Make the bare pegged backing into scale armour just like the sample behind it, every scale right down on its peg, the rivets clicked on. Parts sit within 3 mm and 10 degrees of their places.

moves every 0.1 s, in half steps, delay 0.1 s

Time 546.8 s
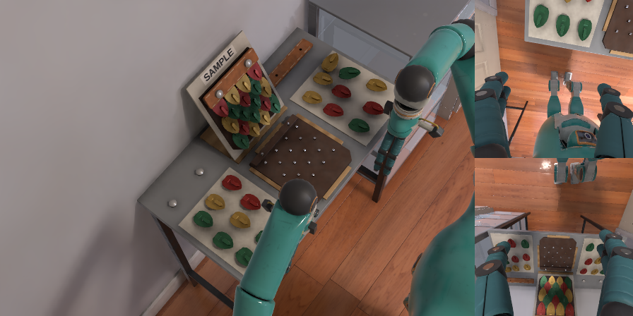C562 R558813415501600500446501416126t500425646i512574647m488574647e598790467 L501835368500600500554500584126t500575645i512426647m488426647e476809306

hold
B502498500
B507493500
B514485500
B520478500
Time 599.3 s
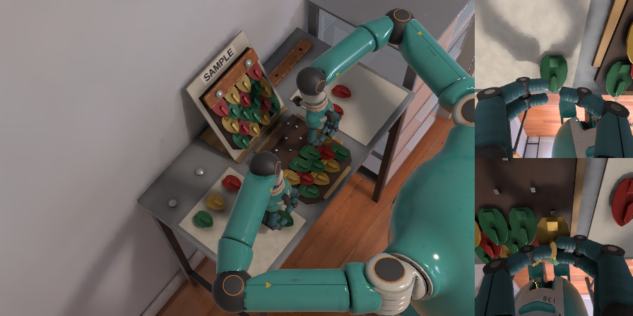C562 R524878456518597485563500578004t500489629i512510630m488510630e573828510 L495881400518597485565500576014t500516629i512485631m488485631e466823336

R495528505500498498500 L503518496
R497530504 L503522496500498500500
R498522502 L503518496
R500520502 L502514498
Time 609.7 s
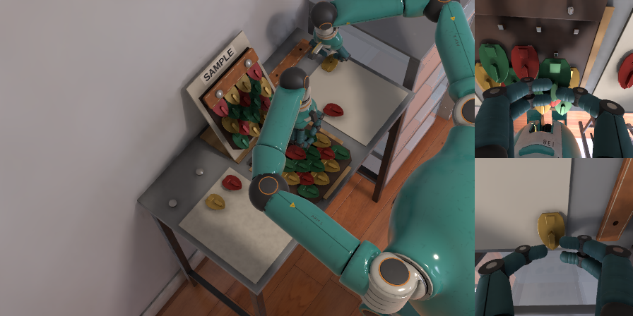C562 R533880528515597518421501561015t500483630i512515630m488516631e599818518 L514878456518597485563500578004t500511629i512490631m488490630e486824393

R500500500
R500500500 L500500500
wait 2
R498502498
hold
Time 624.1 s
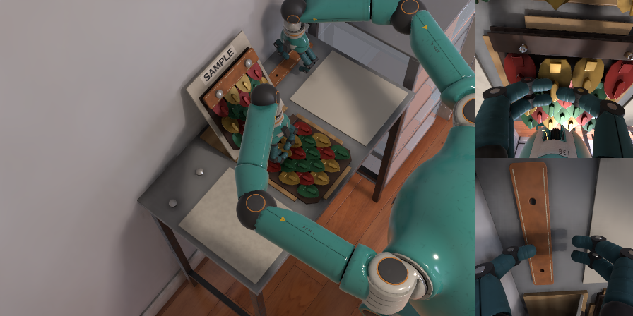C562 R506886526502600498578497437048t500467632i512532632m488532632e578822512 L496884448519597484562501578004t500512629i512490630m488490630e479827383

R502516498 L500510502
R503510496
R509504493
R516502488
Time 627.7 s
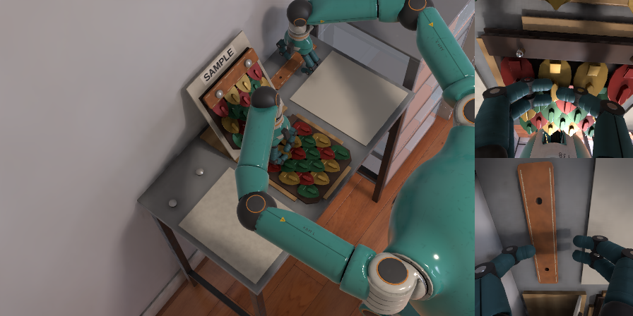C562 R507885526496600503578505437049t500466631i512533632m488533632e583820514 L496886448519597484562501578004t500512629i512490630m488490630e479828383

R496496503501500504500
R500500502
hold
hold
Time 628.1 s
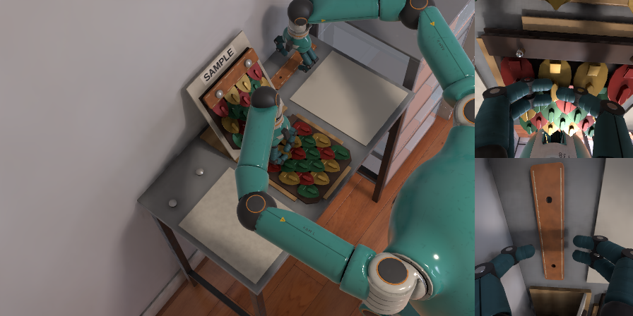C562 R505884527492600506577510438050t500466631i512533632m488533632e584819514 L496886448519597484562501578004t500512629i512490630m488490630e479828383

hold
R496508503500500498500
R493516507
R493522505
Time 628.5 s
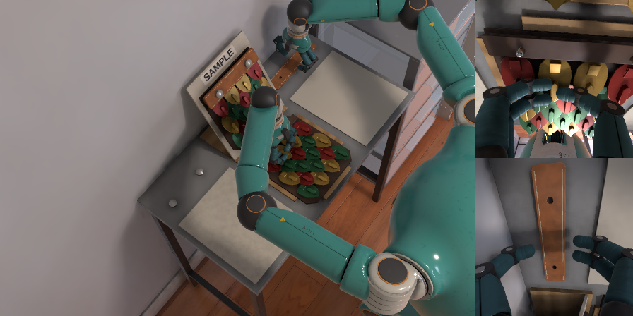C562 R505884527493600506578509438050t500466631i512533632m488533632e583819514 L496886448519597484562501578004t500512629i512490630m488490630e479828383

R498524502
R500524500
R500520500
R500512500
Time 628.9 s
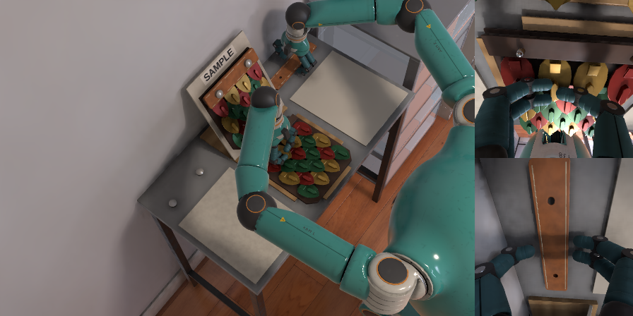C562 R504890528493600506578509438050t500466631i512533632m488533632e582822514 L496886448519597484562501578004t500512629i512490630m488490630e479828383

hold
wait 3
R500502500t500508498i500492499m500492499 L500500500t500494497i500506498m500506497
R500504500t500502500i500499500m500499500 Lt500499500i500501500m500501500
Rt500505498i500496499m500496499 L500498500t500502500i500499500m500499500
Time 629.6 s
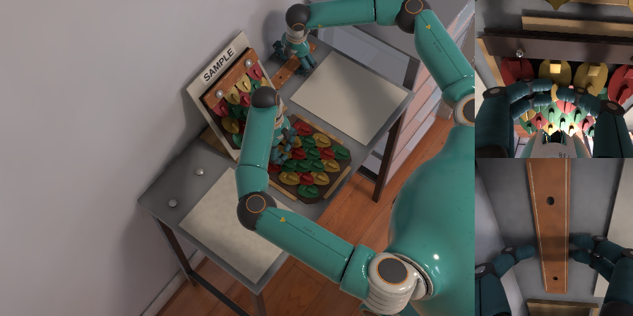C562 R504891528493600506578509438047t500467631i512532632m488532632e582822514 L496886448519597484562501578004t500512629i512490630m488490630e479828383

R500504500t500513495i500489496m500489496 L500494500t500503500i500497500m500497500
Rt500517492i500485494m500486494 L500484500t500504499i500496499m500496499
R500496500t500514494i500488495m500488495 L498470500500498500500m500497500
R500480500i500489496 L487460494500486500500m500497500
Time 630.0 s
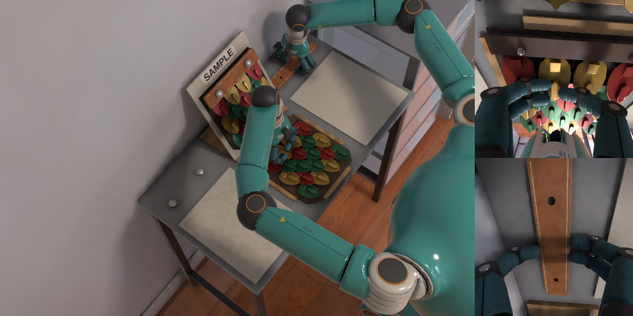C562 R504891528493600506578509438036t500473629i512526630m488526630e582823514 L496884448519597484562501578010t500515629i512487630m488488630e479827383

R502460498m500489497 L470458486500468502500i500498500
R514452488 L443460474502440502500t500500501i500499501
R532452472502500502500t500515492i500490497m500490497 L422466467503418504500e465474429
R558456447504500503500 L412480462501408506500
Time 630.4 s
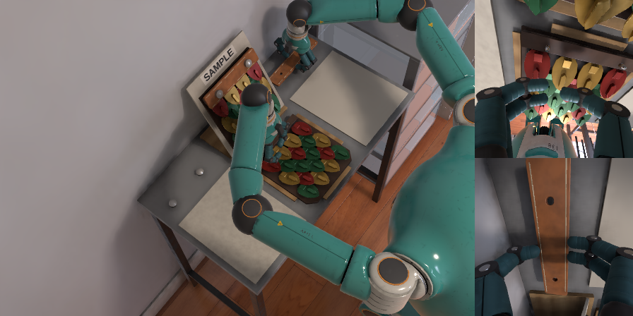C562 R505885527493600506578509438035t500473630i512525629m488525630e584820514 L489876446521597490541501591015t500517629i512485630m488485630e476823377

R577456424503500504500 L412492462501406506500
R579462410503500504500e582466509 L414500462499404506500
R568470400503500504500e562470502 L414500462499406506500
R543484389503500504500e523478497 L412502462497406506500
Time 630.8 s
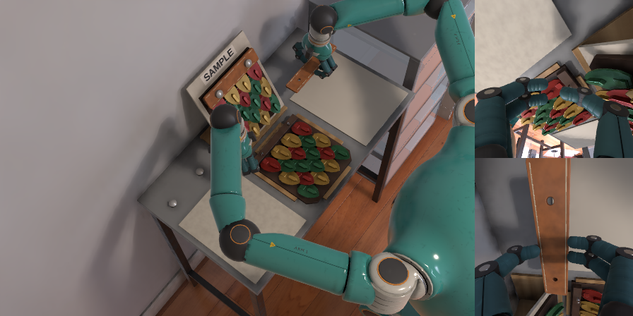C562 R519875513489599509577514438035t500473630i512525630m488525630e600813517 L470873438518598504473501596015t500517630i512485631m488485630e469820362

R518496383504500503500 L415504460495406505500
R486498383503500504500 L412498464495406505500
R461502386503500504500t500514492i500491497m500491497 L412502464496406503500
R444502390503500504500 L414514464496404503500
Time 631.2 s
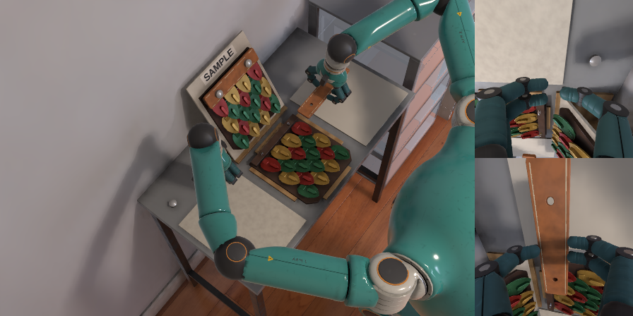C562 R524873489485598513576520439035t500473630i512525630m488525630e599810516 L451873430508599511418500557015t500517630i512485631m488485630e468818352

R438504395503500504500e388498465 L414528464494404501500
R431514400503500504500e387498454 L414532466494406501500
R432526408503500504500 L417532469494412501500
R445528428501500504500 L437528475496430499500
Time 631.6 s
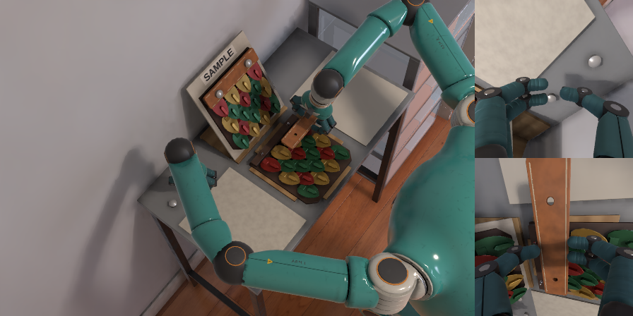C562 R511874466482597516576524439035t500473630i512525630m488525630e575810509 L433878422500600509401501489015t500517630i512485631m488485630e467819350

R464524455501500504500 L460524482496454499500
R483514478 L481514491498476500500
hold
hold
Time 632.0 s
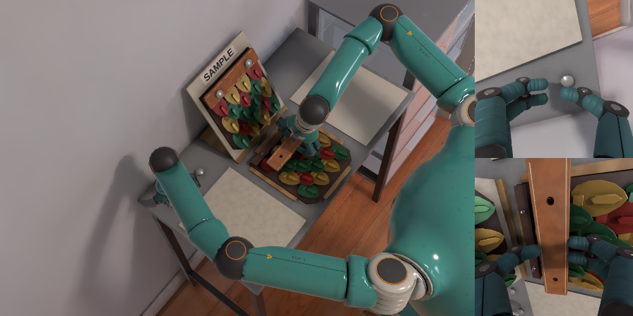C562 R502879454480596518575527440035t500473630i512525630m488525630e562813502 L423883418497600506412500453015t500517630i512485631m488485630e467822354

hold
hold
hold
R481500509 L481504491500502502500t500507500i500493500m500493500
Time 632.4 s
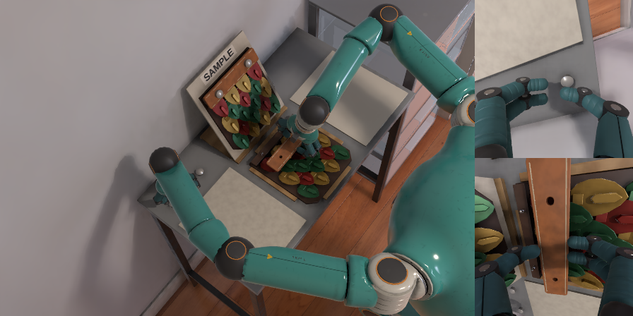C562 R502879454480596517575527440035t500473630i512525630m488525630e562813502 L423883418497600506412500453015t500517630i512485631m488485630e467822354

R461500521500498502500 L464508481
R450504526 L472514486t500505500
R450506524 L490514497t500502500i500498500
R461506517498500502500t500514491i500492498m500492498 L498518502
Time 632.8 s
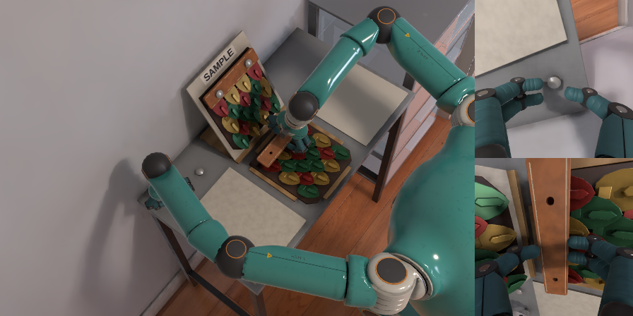C562 R494880459479596517575527440035t500473630i512525630m488525630e561815501 L418885415496600506411500454027t500523630i512478631m488478630e468823355

R476508513 L500520500
R489508507 L500520500
R496508501i500491497m500491497 L500514502
L500508502
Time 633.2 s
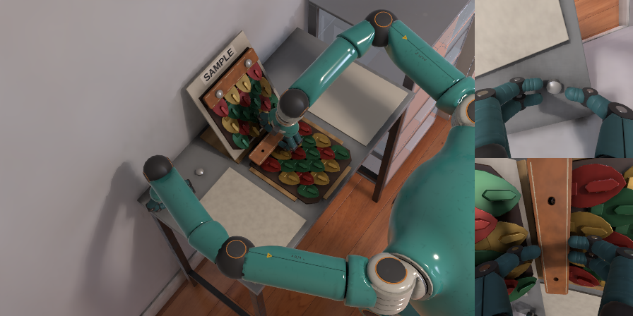C562 R490881461478596516575527440035t500474629i512526631m488526631e559817500 L417889416496600506411499454028t500523630i512478631m488478630e467825355

R500504500t500512493
hold
hold
R500506502
R500510502498500498500
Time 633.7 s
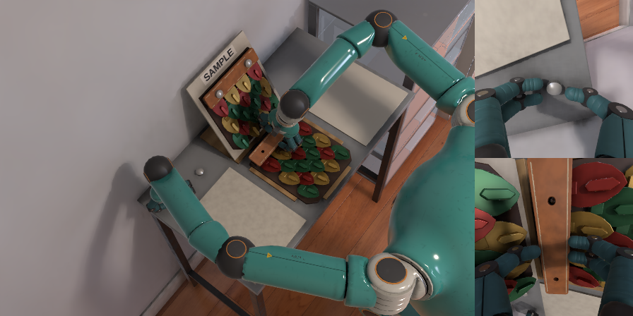C562 R490882461478596516575528440035t500474629i512526631m488526631e559817500 L418889416496600506411499454028t500523630i512478631m488478630e468826355

R500512502
R498512502
R498510502500500498500
R498510502
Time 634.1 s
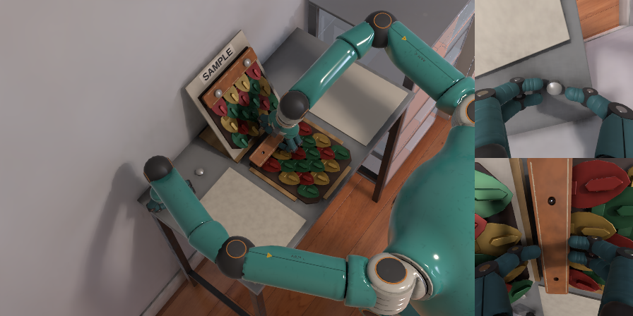C562 R490884461478596516575527440035t500474629i512526631m488526631e559818500 L417889416496600506411499454028t500523630i512478631m488478630e468826355

R500510502
R500512500
hold
hold
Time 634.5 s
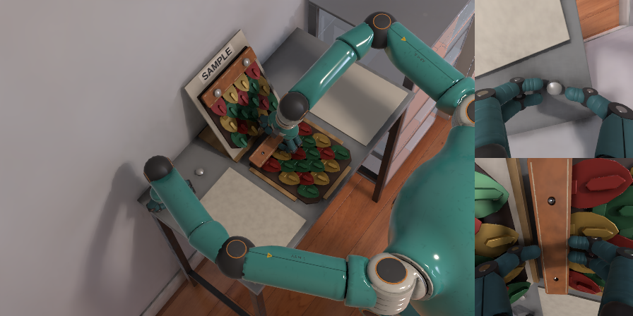C562 R490884461478596516575527440035t500474629i512526631m488526631e559818500 L418889416496600506411499454028t500523630i512478631m488478630e468826355

hold
Rt500510495i500493498m500493498 L498504500t500494500i500504500m500504500
Rt500503498i500498499m500497499 L498506500t500493500i500505500m500505500
R502510500t500499500i500501500m500501500 L498506502i500505500m500505500
Rt500498500i500502500m500502500 L498504502i500505500m500505500
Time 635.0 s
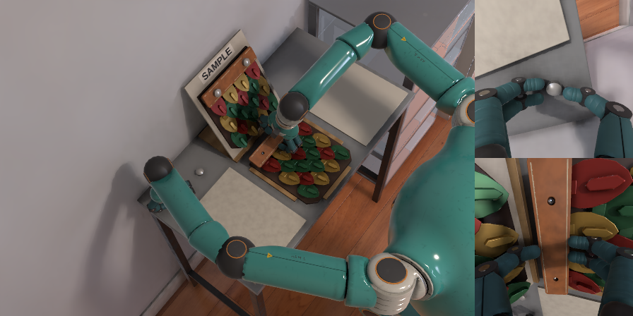C562 R490885461478596516575527440035t500473629i512526631m488526631e559818500 L417890416496600506411499454021t500519630i512481631m488480630e468826355

Rt500497500i500504500m500504500 L500504500t500498500i500505500m500505500
R502504498t500497500 L500504500t500498500i500505500m500505500
R506490497t500497500i500505501m500504500 L498504500t500497500i500505500m500505500
R511470495i500505501e508478503 L498500500t500499499i500502499m500502499
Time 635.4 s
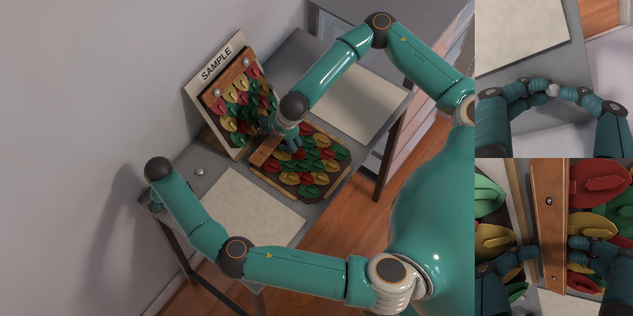C562 R490885460479596516575526440039t500471629i512527630m488528630e559818500 L417890416496600506411499454013t500516630i512486631m488485631e468826355

R518456502498500500500e515470508 L500484500t500494495i500506496m500506496
R528456514499500496500i500499500m500499500e526472516 L504462501t500489492i500510494m500510494e498492500
R550462531497500494500i500499500m500499500e547476528 L517450508t500487491i500511493m500510494e501468492
R567472541495500493500 L536454519t500486492i500512494m500512494
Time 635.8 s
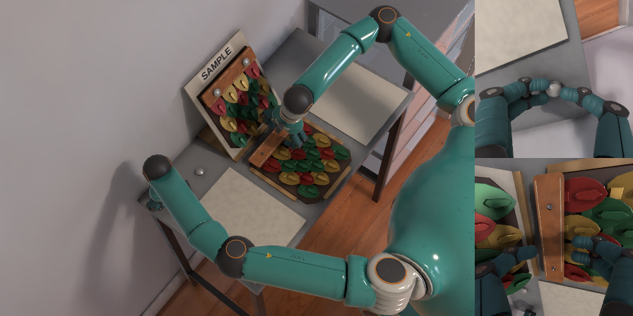C562 R493878461480597515576525440044t500469629i512531631m488531630e562813502 L417888416496600506411499454013t500517629i512487631m488486631e468825355

R574484546493500491500 L564454535
R576494549493500491500 L588458548498500498500i500512493
R576492549493500491500 L600464554t500486491
R576484549493500491500 L601472556
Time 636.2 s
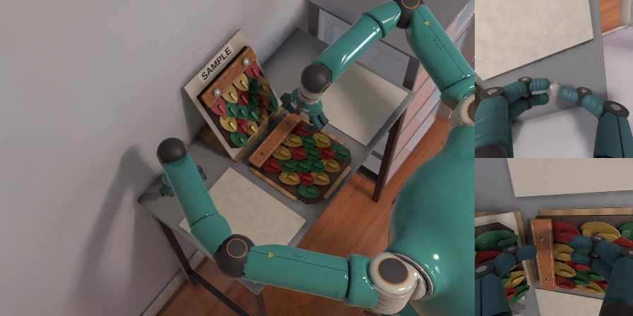C562 R509873471485598511577518439044t500469629i512530631m488530630e577811510 L430877423496600506411499454012t500516630i512487631m488486631e468818354

R576478547493500491500 L601486556
R576476547495500491500 L599496556498500498500
R576474549495500489500e583484511 L600500554
R574474548493500489500e584482505 L600500554498500498500
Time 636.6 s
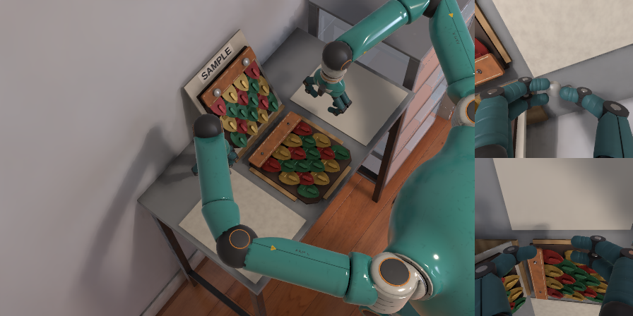C562 R524869480490599507578512438044t500469629i512530631m488530630e596809516 L449873433497600505411499454012t500516630i512487631m488486631e469815359

R574474546493500491500 L599500556
R573474544495500491500 L598502554498500498500
R558480536495500493500 L575502540
R537488523497500496500 L549504527
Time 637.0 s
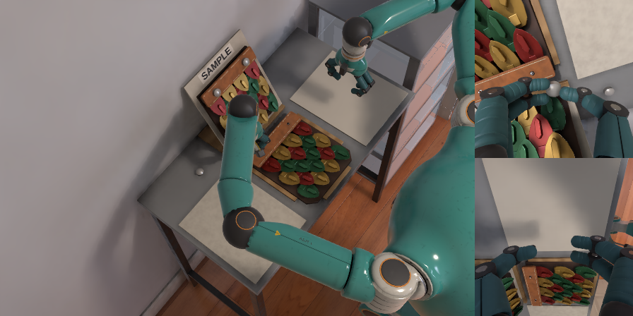C562 R542863491498600502578503438044t500469629i512530631m488530630e614807516 L473873447498600504411500453012t500516630i512487631m488486631e473814370

R517494510 L520504513
R504498503500500498500
hold
L500500498
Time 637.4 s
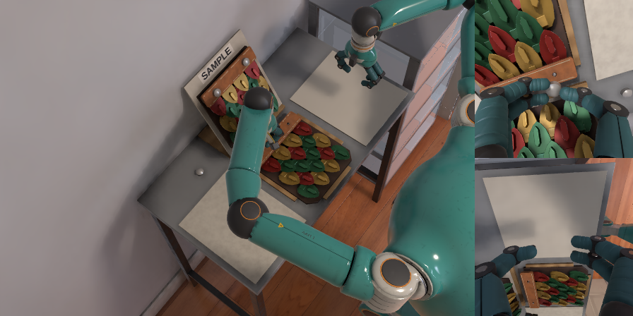C562 R547861494499600501578501438044t500469629i512530631m488530630e619806516 L480874450498600504412500453013t500516630i512487631m488486631e475814374

hold
L500500500
L500502500
L502514498505500495500
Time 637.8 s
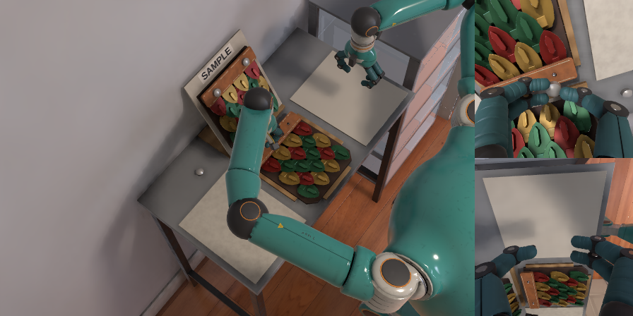C562 R547861494500600501578501438044t500469629i512530631m488530630e619806516 L480874450498600504412500453013t500516630i512487631m488486631e475814374

L503528496509500491500e489512480
L501534496507500493500e490516483
L500530500
L502524500
